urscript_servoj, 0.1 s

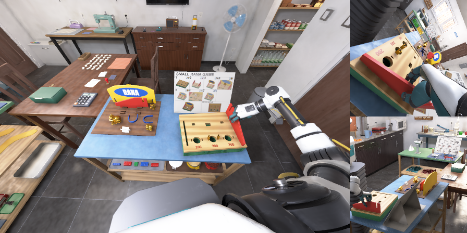R joints 11 63 82 102 -83 -96, 414 -488 927, 27 1 -96, 11 99 4, 26, tips 15 26 124, 25 66 125, 6 67 125, -10 42 59, -22 40 53. Torso joints 387. Base. Head -14 49. Camera 74 -25 1485, 63 -15 -77, -24 -97 0
servoj([0.1901, 1.1081, 1.4265, 1.7837, -1.4510, -1.6815])
rq_move(187)
set_thumb([0.015, 0.026, 0.124])
set_index([0.025, 0.066, 0.125])
set_middle([0.006, 0.067, 0.125])
set_ring([-0.010, 0.042, 0.059])
set_little([-0.022, 0.040, 0.053])
set_torso([0.387])
set_base([0.000, 0.000, 0.0000])
set_head([-0.2397, 0.8543])

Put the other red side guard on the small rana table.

rq_move(186)
set_thumb([0.015, 0.027, 0.124])
set_index([0.025, 0.068, 0.125])
set_middle([0.006, 0.068, 0.125])
set_ring([-0.010, 0.041, 0.062])
set_little([-0.022, 0.040, 0.056])
set_base([0.000, 0.000, -0.0001])
